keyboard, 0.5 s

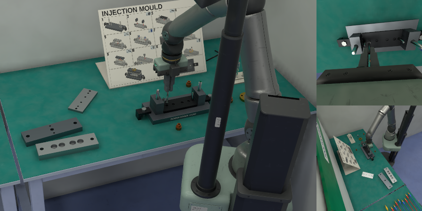R 107 1061 1492, 0 100 0, 92 0 39, 4. Base. Camera 1173, 4 61 79, 100 -7 0

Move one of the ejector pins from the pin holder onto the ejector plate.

> d1 f4 w1 x4
